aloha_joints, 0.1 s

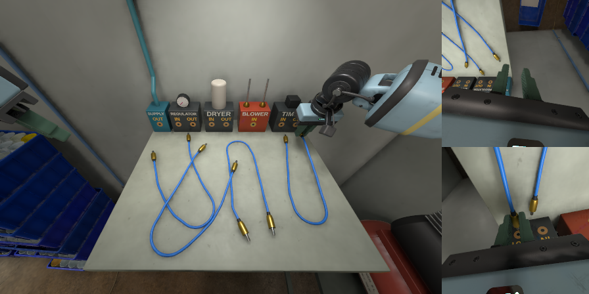R joints 127 48 -92 94 -99 80 -134, 617 -283 50, 30 -1 -95, 0 100 -1, 14. L joints 152 72 -90 121 -76 95 -146, 441 328 196, 28 -9 -95, 30 95 0, 25. Torso joints 341. Base. Head 0 45. Camera 217 0 383, 70 0 -71, 0 -100 0
[2.656, 1.255, -1.564, 2.110, -1.324, 1.666, -2.555, 0.23, 2.224, 0.840, -1.607, 1.636, -1.725, 1.399, -2.332, 0.13, 0.341, 0.000, 0.000, 0.000, 0.000, 0.793]

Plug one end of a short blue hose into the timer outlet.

[2.656, 1.255, -1.563, 2.111, -1.324, 1.666, -2.555, 0.23, 2.215, 0.827, -1.609, 1.612, -1.726, 1.391, -2.348, 0.00, 0.341, 0.000, 0.000, 0.000, 0.000, 0.793]
